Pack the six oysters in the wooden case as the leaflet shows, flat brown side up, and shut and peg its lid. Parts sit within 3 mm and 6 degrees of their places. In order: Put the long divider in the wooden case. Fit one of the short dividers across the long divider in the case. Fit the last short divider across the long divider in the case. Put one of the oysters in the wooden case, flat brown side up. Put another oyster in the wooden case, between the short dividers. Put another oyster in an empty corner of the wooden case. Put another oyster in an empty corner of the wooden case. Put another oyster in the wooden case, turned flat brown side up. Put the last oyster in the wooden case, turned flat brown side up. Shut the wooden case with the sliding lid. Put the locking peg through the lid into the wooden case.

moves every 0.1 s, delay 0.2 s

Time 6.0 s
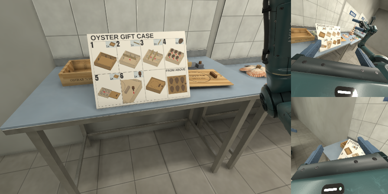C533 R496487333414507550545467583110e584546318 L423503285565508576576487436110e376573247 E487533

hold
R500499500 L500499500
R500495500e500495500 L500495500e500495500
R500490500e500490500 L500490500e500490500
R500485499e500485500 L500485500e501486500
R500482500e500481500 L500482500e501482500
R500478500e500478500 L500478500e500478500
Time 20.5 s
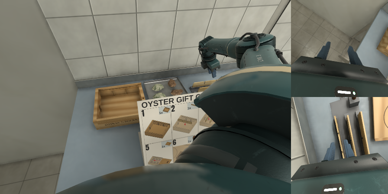C546 R600627415546588509520500402028e575550340 L383597280470582549584499554056e377539182 E458546

R502524501
R501516501
R501509500500500500472
hold
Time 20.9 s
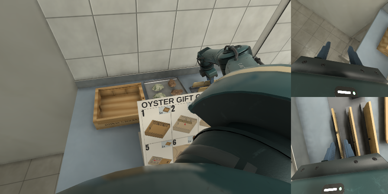C546 R601638415546588510520500402028e568558342 L383597280470582549584499554056e377539182 E458546

hold
hold
hold
hold
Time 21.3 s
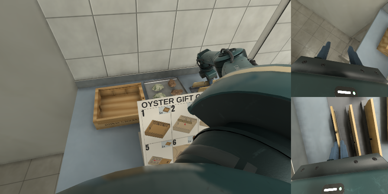C546 R602638415546588510520500402005e567559342 L383597280470582549584499554056e377539183 E458546

R500497500
R500485500
R499470500500499500500
R495457498500497501500
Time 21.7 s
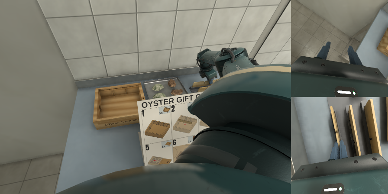C546 R601636415546588510520500402004e569556341 L383597280470582549584499554056e377539182 E458546

R488453496500494500500
R476464493500484500500
R463477491499474500500
R453483488499467500500
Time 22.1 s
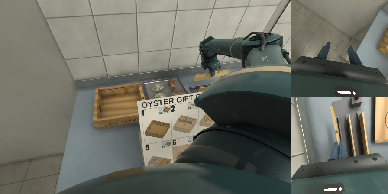C546 R596619414544588515531501405004e583544336 L383597280470582549584499554056e377539183 E458546

R444484486500463500500
R437485483500459501500
R433487482499457501500
R434489482499457500500
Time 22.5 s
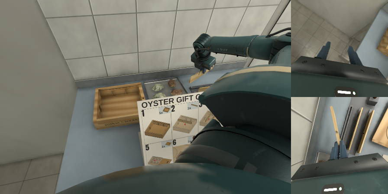C546 R574611408531588536575501434004e594540327 L383597280470582549584499554056e377539183 E458546

R432491481499456500500
R433492481499457501500
R433494479499457501500
R433496479500457501500
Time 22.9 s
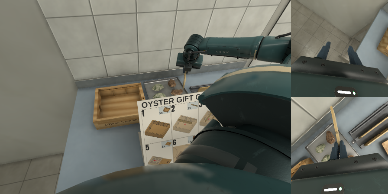C546 R550607401508588546598500483004e597540324 L383597280470582549584499554056e377539183 E458546

R434498478500458500500
R435499478500458500500
R434501476500457500500
R435503476500457500500e476502521 Le499500500
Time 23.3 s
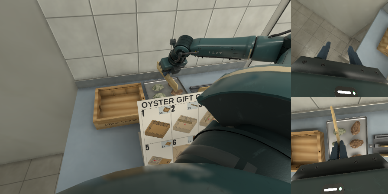C546 R518605391477588541586500550004e593540328 L383597280470582549584499554056e377539183 E458546

R435504475499457500500e470501524 Le499500500
R436505476499457500500e464502526
R437508475500457500500e459505525
R441509476500459501500e456505523
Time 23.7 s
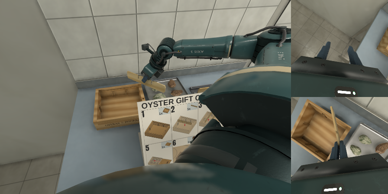C546 R491607380458589519541500591004e580542338 L383598280470582549584499554056e377540183 E458546

R449509478500464501500e456508519
R461508483500472500500e464508513
R475506488501481500500
R486503493501489500500
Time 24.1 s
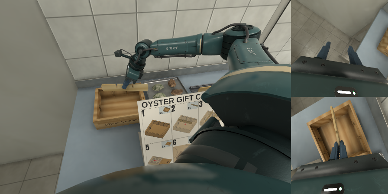C546 R469611371453588495491501600004e563544346 L383597280470582549584499554056e377539182 E458546

R494501497500495500500
hold
hold
hold
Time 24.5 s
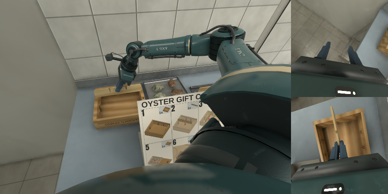C546 R465611369454588491480500598004e559545347 L383597280470582549584499554056e377539182 E458546

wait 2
R501509501501500500500
R501518501
R501525501501500499500
R500528501
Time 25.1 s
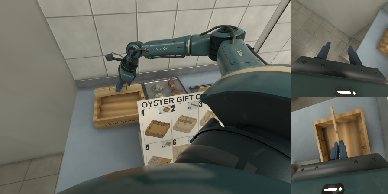C546 R466614370454589491480499598004e558546347 L383597280470582549584499554056e377539182 E458546

R499525500
R499519500500500501500
R498513500
R498512500500500501500
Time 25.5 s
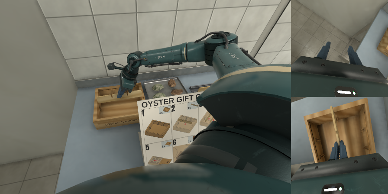C546 R465624370455589492480499598004e556550347 L383597280470582549584499554056e377539182 E458546

R499513499500500501500
R500516500
R500517500
R500518500
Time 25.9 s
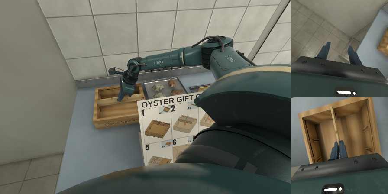C546 R465630370453588492480499598004e555553347 L383597280470582549584499554056e377539182 E458546

R500515500
R501512500
R501508500
R500505500
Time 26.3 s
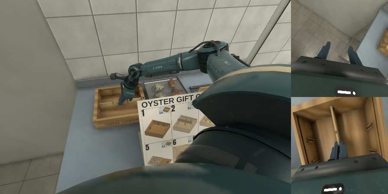C546 R465637370453588492480499598004e553556347 L383597280470582549584499554056e377539182 E458546

hold
hold
hold
R500500500
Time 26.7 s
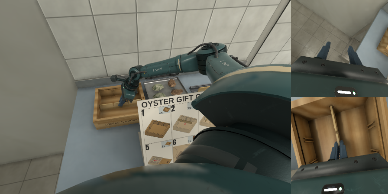C546 R465638370453588492480499598004e553557347 L383597280470582549584499554056e377539182 E458546

hold
hold
hold
R500500500500500500516
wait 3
R500498500
